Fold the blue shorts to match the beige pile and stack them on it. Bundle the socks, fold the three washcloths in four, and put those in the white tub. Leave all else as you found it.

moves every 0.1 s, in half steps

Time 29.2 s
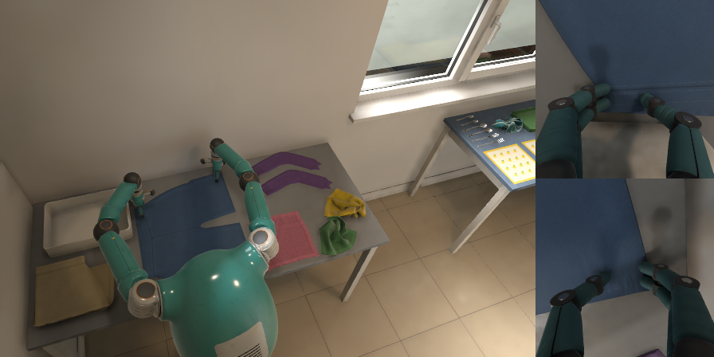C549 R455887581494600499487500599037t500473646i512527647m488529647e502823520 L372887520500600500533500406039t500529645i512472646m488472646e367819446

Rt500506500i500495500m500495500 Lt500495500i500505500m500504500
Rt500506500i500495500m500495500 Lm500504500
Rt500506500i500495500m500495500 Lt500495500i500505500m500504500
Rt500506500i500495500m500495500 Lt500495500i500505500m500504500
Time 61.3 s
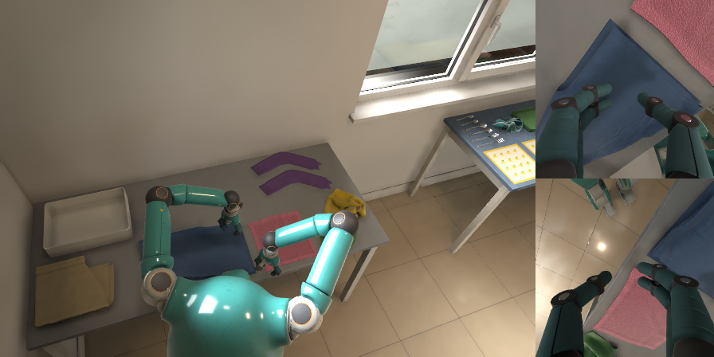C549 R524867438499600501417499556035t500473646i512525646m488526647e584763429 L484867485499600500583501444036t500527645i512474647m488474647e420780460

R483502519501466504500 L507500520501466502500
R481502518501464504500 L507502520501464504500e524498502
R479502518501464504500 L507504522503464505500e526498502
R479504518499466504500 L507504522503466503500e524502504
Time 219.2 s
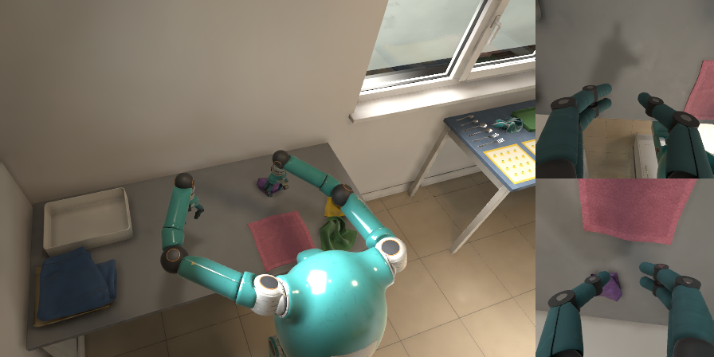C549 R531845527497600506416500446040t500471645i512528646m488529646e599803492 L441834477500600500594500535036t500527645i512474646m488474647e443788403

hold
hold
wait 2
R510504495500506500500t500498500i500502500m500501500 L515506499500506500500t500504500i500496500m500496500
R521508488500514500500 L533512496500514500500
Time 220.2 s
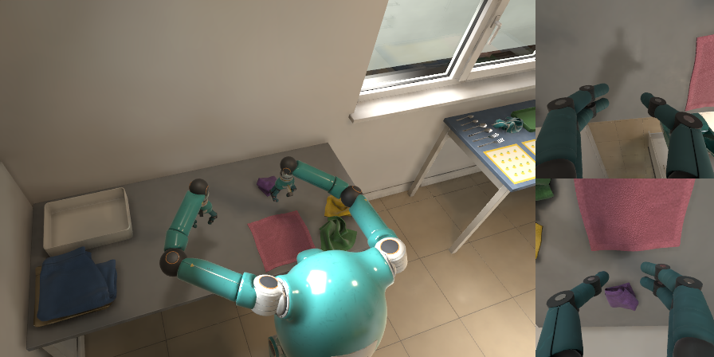C549 R541848521497600506405499468043t500469645i512530646m488529646e610809495 L456839475499600501599500514044t500531645i512470647m488470647e442790401

R549522468497534501500e564496515 L576530488500534500500
R548524465497534501500e561502512 L573530489500534500500
R545520467497536501500e556498508 L572528488500532500500
R543520466496536501500e549502504 L570530488500532500500
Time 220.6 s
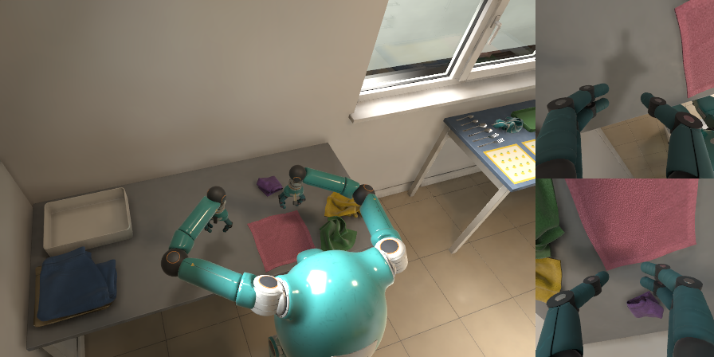C549 R551853514498600505400498494043t500469645i512530646m488529646e624809498 L472846472499600501599501489044t500531645i512470647m488470647e443793403

R541518465497536501500e546512501 L568526487502534501500
R540522463498536499500e541518497 L566528486502534501500
R537522464498534499500e540510499 L564530486500532500500
R536518463497534501500e540498499 L562528485500532500500
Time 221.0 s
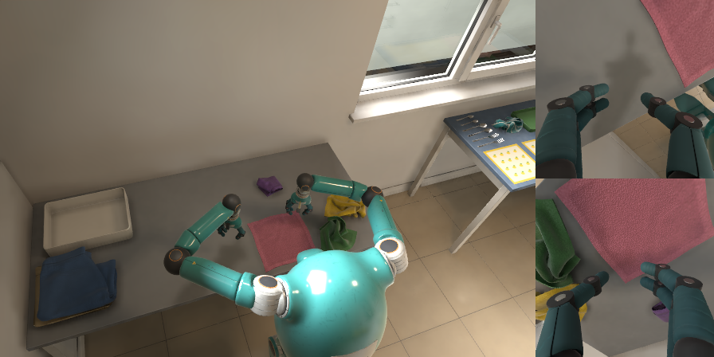C549 R560858506499600505402498520043t500469645i512530646m488530646e633811498 L486852469498600502593502465044t500531645i512470647m488470647e444797406

R534522463497536501500e537504498 L560530484500532500500
R530520462499536502500 L560526484502532501500
R528522461499534502500 L558528484502530501500
R528518461499534502500 L556526483500530500500
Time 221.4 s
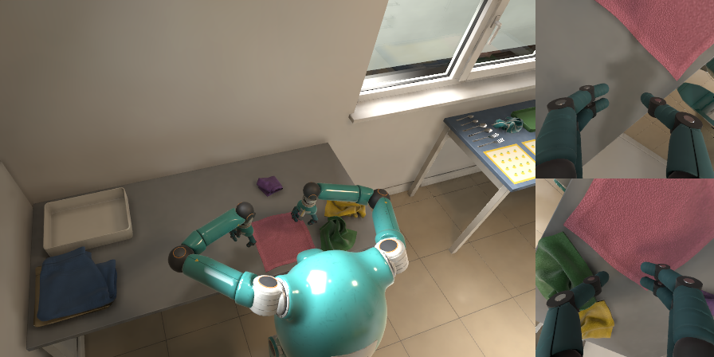C549 R565862499498600504409497542043t500469645i512530646m488530646e641813497 L498857466498600504584504446044t500531645i512470647m488470647e446802411

R528520461499536502500 L554526483499528502500
R528520461499536502500 L554528483499528502500
R528520461499536502500 L554528483500528500500
R527520458501534503500 L553526482502530501500
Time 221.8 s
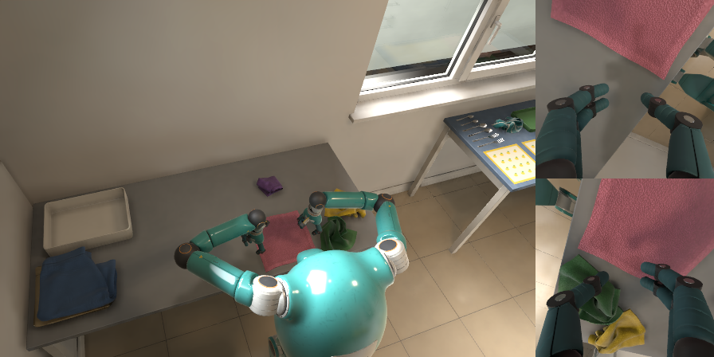C549 R572866489498600505426495567043t500469645i512530646m488530646e647818494 L511864462498600504569504428044t500531645i512470647m488470647e450806417

R525520458501534503500 L550526483501530503500
R524520460499536502500 L549528481499528502500
R522520459499536502500 L547526480499528502500
R520520458501534503500 L544526481502528501500
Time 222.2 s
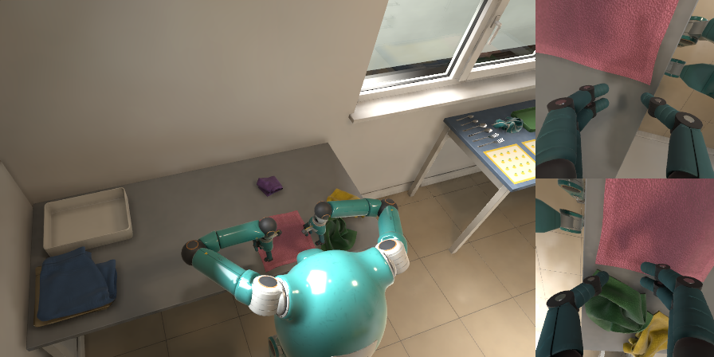C549 R577870482497600505443494582043t500469645i512530646m488530646e652823491 L520869458497600505553506416044t500531645i512470647m488470647e454812423

R517518462502532501500e511508493 L540524482502526501500
R516518465500528500500e508494501 L536522482500524500500
R512514472499522502500e506496500 L528518486499520502500
R508512477499518502500 L520514490499514502500
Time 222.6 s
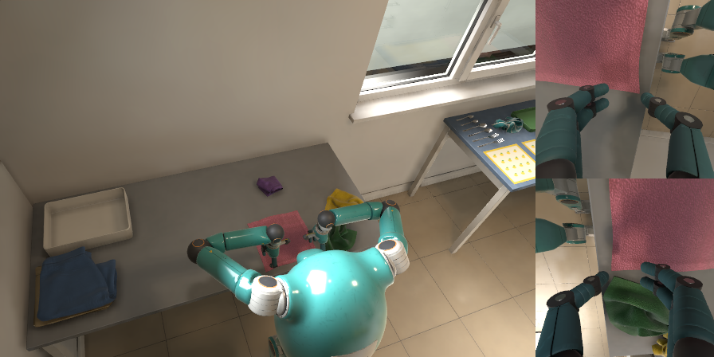C549 R580874474497600506462493592043t500469645i512530646m488530646e654824491 L528874455497600506538507408044t500531645i512470647m488470647e459816427

R504504489 L510504495
L503502497501502498500
hold
R500500500 L500500500500500500500
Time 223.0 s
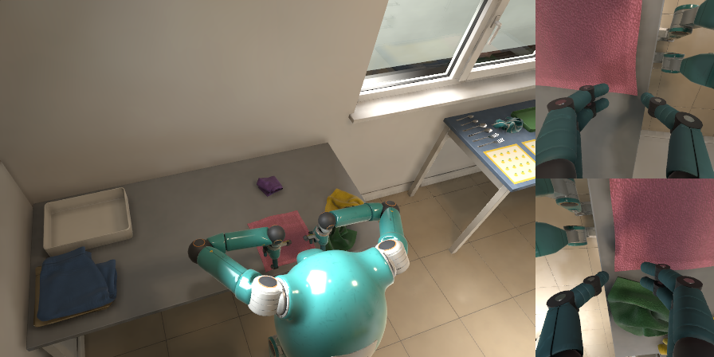C549 R581875473497600507466493594043t500469645i512530646m488530646e654825490 L529875454498600507535507406044t500531645i512470647m488470647e459816427

hold
hold
R498504499 L502504501
R496508499 L502508501
